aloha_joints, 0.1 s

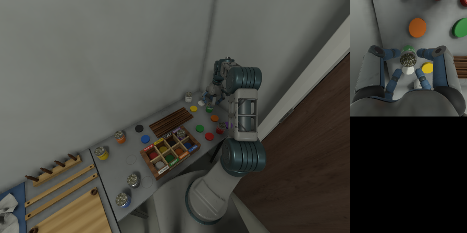R joints 64 -44 45 73 0 62 -84, 584 -314 95, 0 0 -100, 45 90 0, 62, tips 0 -40 157, 40 0 158, 0 40 158, -41 0 158. Torso joints 539. Base. Camera 13 139 756, 61 -20 -77, -31 -95 0
[1.115, -0.764, 0.785, 1.281, 0.001, 1.076, -1.461, 0.38, 0.000, -0.040, 0.157, 0.040, 0.000, 0.158, 0.000, 0.040, 0.158, -0.041, 0.000, 0.158, 0.539, 0.000, 0.000, 0.000]

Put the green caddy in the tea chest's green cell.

[1.115, -0.763, 0.819, 1.291, 0.000, 1.030, -1.465, 0.38, 0.000, -0.040, 0.157, 0.041, 0.000, 0.158, 0.000, 0.040, 0.158, -0.041, 0.000, 0.158, 0.539, 0.000, 0.000, 0.000]
